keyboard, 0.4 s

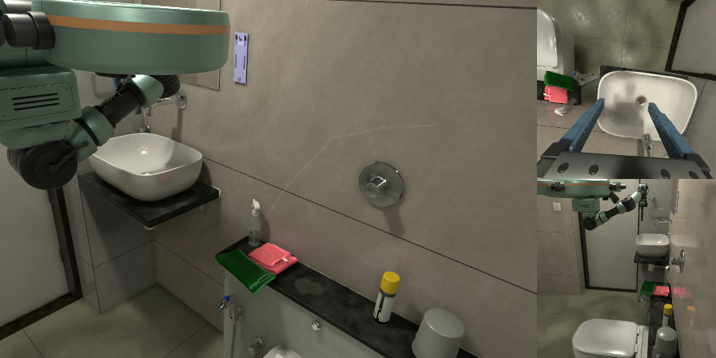R -401 283 1074, 0 100 0, -80 0 60, 80. Camera 1293, 3 42 91, 100 -7 0

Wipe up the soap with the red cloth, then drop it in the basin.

> d30 f22 s11 i1 l1 x10
